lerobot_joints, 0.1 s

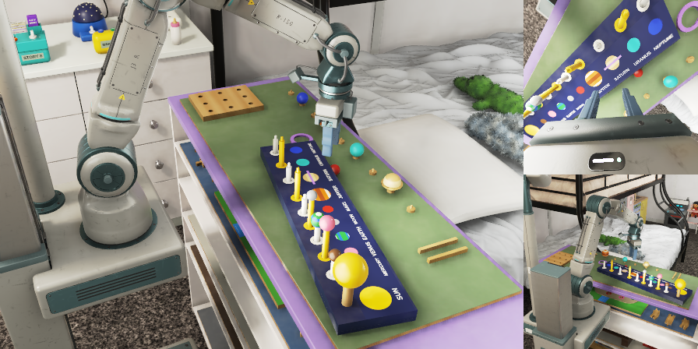R joints 10 17 -5 103 2 60 31, 513 -114 137, 0 1 -100, 72 69 0, 42. Torso joints 543. Base. Camera -49 -999 754, 34 76 -56, 91 -42 -1
{"j1.pos": 10.5, "j2.pos": 17.0, "j3.pos": -4.6, "j4.pos": 103.3, "j5.pos": 1.9, "j6.pos": 60.0, "j7.pos": 30.6, "grip.pos": 38, "t1.pos": 542.9, "forward.pos": 0.0, "left.pos": 0.0, "turn_left.pos": 0.0}

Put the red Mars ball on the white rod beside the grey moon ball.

{"j1.pos": 9.4, "j2.pos": 19.8, "j3.pos": -2.3, "j4.pos": 101.1, "j5.pos": 1.2, "j6.pos": 59.4, "j7.pos": 24.8, "grip.pos": 38, "t1.pos": 542.9, "forward.pos": 0.0, "left.pos": 0.0, "turn_left.pos": 0.0}
